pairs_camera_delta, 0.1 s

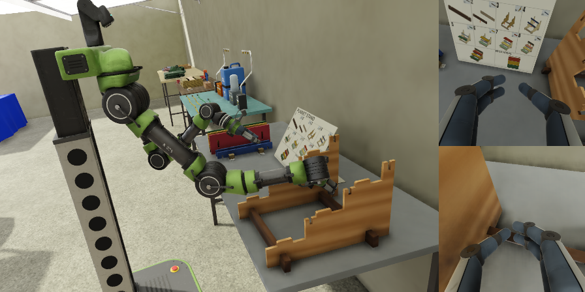R 417 162 1162, 66 46 59, 56 23 -80, 3, tips 0 -11 145, 12 9 146, -12 9 146. L 158 -27 1332, 80 45 38, 26 31 -91, 22, tips 0 20 146, 12 -19 147, -12 -19 147. Base. Camera 692, -12 -93 -35

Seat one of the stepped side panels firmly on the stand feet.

R: position x=+0 y=+0 z=+0 grip=+1 thumb thumb_x=+0 thumb_y=+0 thumb_z=+0 index index_x=+0 index_y=+0 index_z=+0 middle middle_x=+0 middle_y=+0 middle_z=+0 | L: position x=+28 y=+24 z=-63 rotation rx=+0.5 ry=+0.6 rz=-0.3 thumb thumb_x=+0 thumb_y=+0 thumb_z=+0 index index_x=+0 index_y=+0 index_z=-1 middle middle_x=+0 middle_y=+0 middle_z=-1 | base forward=+0 left=+0 turn_left=+0.0
